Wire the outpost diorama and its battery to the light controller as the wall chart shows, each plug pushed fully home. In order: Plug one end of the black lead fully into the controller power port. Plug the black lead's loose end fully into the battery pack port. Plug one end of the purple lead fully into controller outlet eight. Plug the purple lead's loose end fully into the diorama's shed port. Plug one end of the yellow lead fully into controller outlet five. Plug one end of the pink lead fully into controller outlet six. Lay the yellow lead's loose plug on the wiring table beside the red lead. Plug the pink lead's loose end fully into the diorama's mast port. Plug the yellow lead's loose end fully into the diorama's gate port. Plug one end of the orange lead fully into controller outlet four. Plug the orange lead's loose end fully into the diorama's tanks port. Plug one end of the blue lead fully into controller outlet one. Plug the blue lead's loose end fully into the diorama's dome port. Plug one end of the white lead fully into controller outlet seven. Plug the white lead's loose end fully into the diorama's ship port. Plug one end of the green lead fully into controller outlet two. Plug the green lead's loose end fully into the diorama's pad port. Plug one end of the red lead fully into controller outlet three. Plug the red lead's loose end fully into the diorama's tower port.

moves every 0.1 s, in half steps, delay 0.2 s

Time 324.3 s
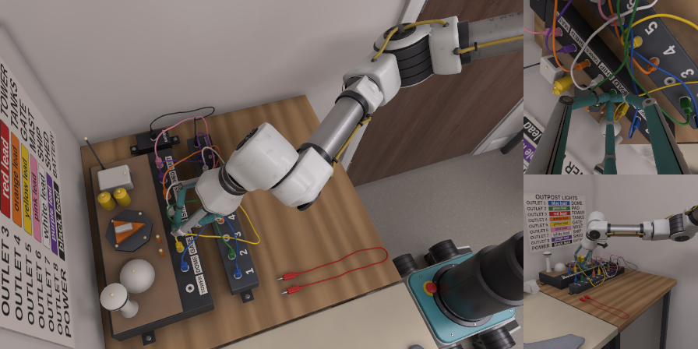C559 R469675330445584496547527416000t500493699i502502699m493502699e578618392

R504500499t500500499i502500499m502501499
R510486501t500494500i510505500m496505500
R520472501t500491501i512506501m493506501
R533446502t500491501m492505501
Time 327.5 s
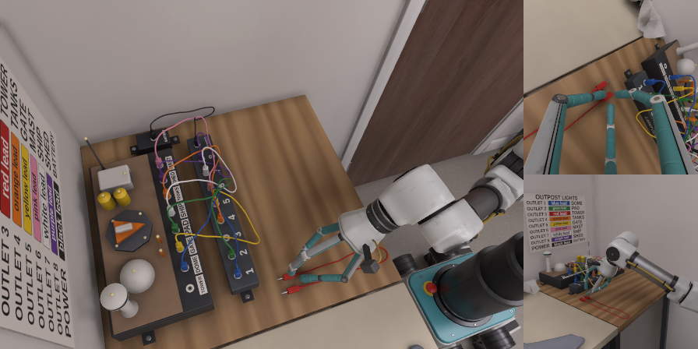C559 R530686309441578478434469569020t500483700i514508700m486508700e650664355

hold
R497506499
R494518502499500503500
R488524501
R488526496501500502500
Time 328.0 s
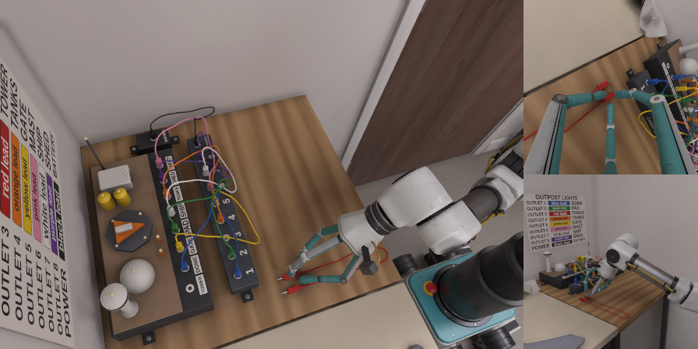C559 R530687309441578478434469569020t500483700i514508700m486508700e651664356

R489516495
R492510496
hold
hold
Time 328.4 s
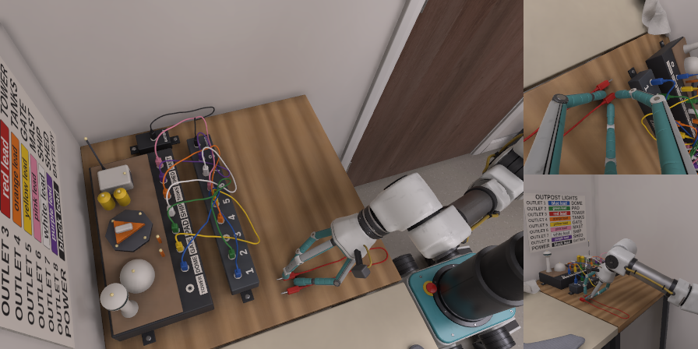C559 R528691309440577479434468569020t500483700i514508700m486508700e651664356

hold
Rt500505500i495497500m505497500
hold
Rt500505500m505497500
Rt500499500i495497500m500499500
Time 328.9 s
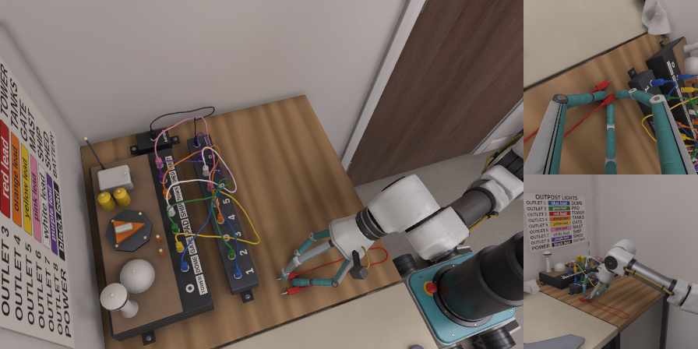C559 R527692308440577479434468569018t500485699i513508700m487508700e650664356

Rt500499500i495498500
Ri495497500m500499499
Rt500503499i496498498m505497498
Rt500508498i491495496m511494496
R502496499t500508497m511493496
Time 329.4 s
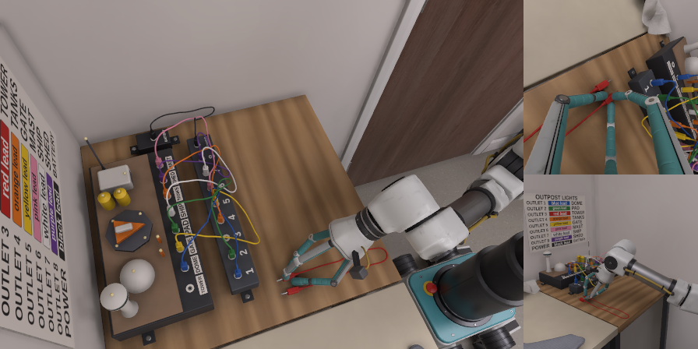C559 R527692309440577479435468569011t500487700i508504700m488507700e650664356

R502488499i490495496
R502476499t500508498i490495496m511492496
R503462498t500505499i496498499m508493497
R503454498i500500501
